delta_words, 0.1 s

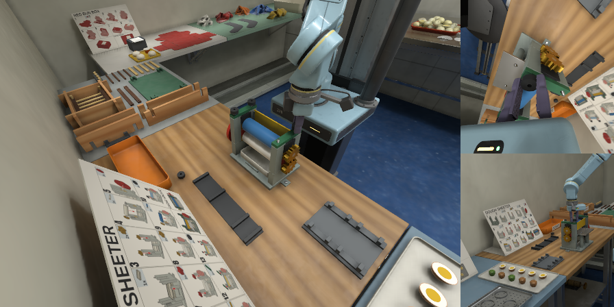R 154 341 430, 1 100 0, -14 1 -99, 23. Base. Camera 539, -4 70 71, 100 6 0

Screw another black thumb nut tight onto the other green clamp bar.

R left 6 away 2 cw 30 close 23 B500500500
